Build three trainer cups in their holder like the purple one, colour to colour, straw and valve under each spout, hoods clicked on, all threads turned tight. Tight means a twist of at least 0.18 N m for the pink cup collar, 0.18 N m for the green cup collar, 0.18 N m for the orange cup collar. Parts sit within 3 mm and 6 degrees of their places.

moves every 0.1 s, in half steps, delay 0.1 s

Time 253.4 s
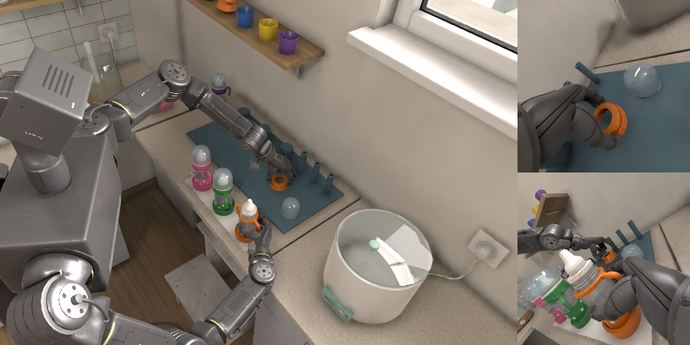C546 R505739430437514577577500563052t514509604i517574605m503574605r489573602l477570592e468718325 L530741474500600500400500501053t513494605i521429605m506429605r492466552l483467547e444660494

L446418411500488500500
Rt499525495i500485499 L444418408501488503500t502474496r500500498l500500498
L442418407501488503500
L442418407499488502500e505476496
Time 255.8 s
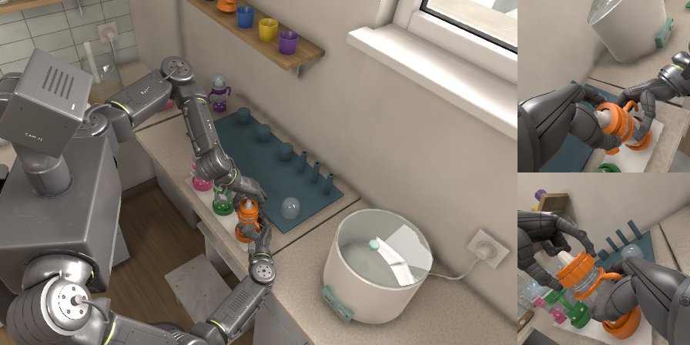C546 R505739430437514577578500563051t512508604i518572605m504572605r490573602l477570592e469718325 L505724431500600500402500480053t513494605i521429605m506429605r492465548l482466544e450657492

Rt502526496i500486499m499492499r501496499
hold
hold
L499500497500544500500
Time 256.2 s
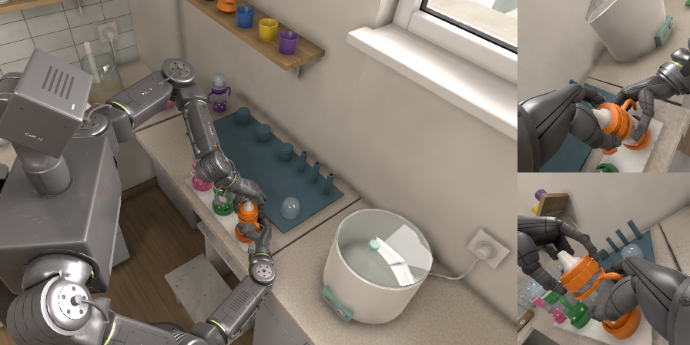C546 R505739430437514577577500563051t513508605i518572605m503572605r490573602l477570592e469718325 L504725431500600500402500480053t513494605i521429605m506429605r492465548l482466544e450658491

L499500497500588500500
Re501498503 L497502498500622500500e439474531
L496502499500630500500
L498500499497622501500
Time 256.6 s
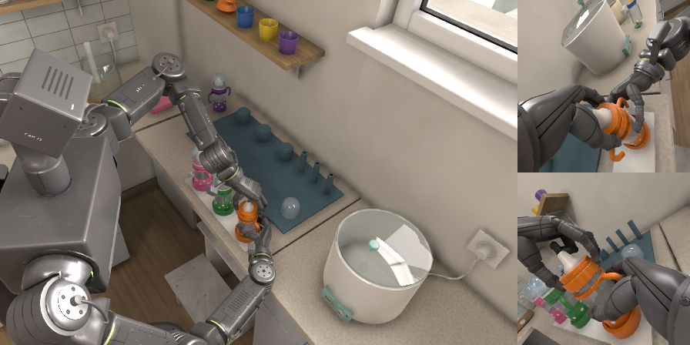C546 R504739430437514577577500563051t512508605i518572605m503572605r490572602l477570592e469718325 L504726431499600501407499538053t513494605i520429605m505429605r492465548l482466544e441654496

L503500499497608501500e505472496
L504500498498600499500e513502494
L503500499498606499500e518542495
L499500497498616499500
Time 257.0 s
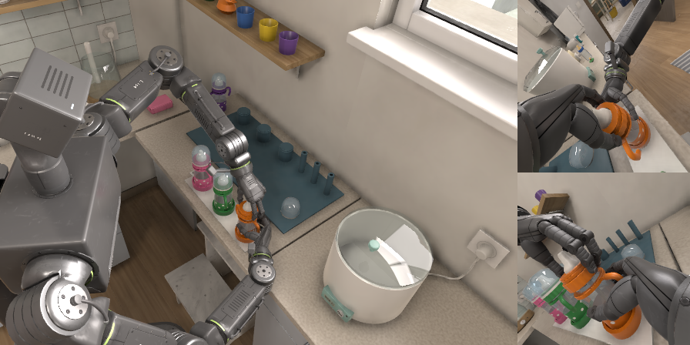C546 R505739430437514577578500563051t513508605i518572605m503572605r490572602l477569592e469718325 L505726431500600502441499581053t514494605i521429605m506429605r492465548l482466544e442651495

L498500496497626501500
L497500493496630502500
L497500493496634502500e591514442
L496500495499636502500e595498433
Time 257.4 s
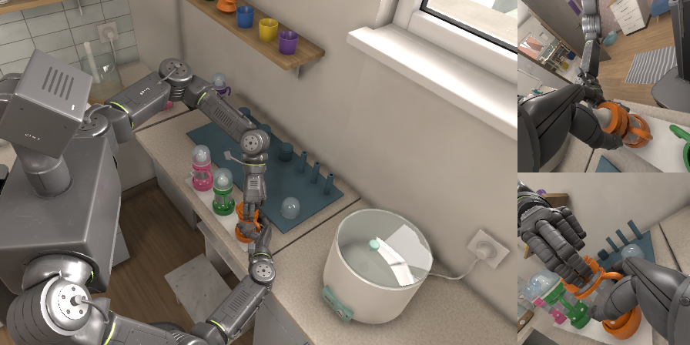C546 R505739430437514577578500563051t513508605i518572605m503572605r490572602l477569592e469718325 L505726431500600500519500598053t514494605i521428605m506429605r492465548l482466544e452659490

Re498496506 L496500495500636500500e601472420
Re501502503 L496500495500628500500t499475497r500499499l500499499e597450411
L498498496502590501500
L499498497502548501500e539466456
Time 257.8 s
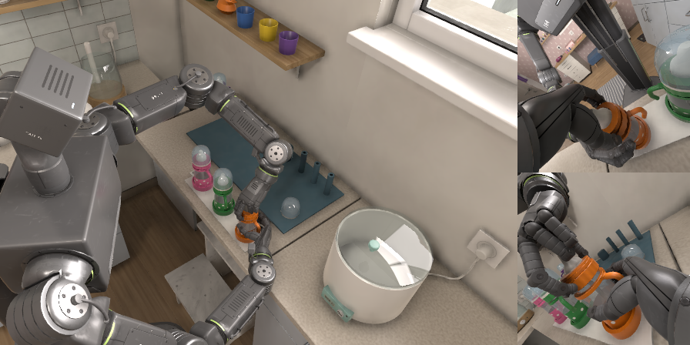C546 R505739430437514577578500563051t513508605i518572605m503572605r490572602l477569592e468718325 L504726430501600499576500565053t514494605i521429605m506429605r492465547l482466543e464656481

L498498499
hold
hold
L499498497500502500500t500481498i498511499m500509498
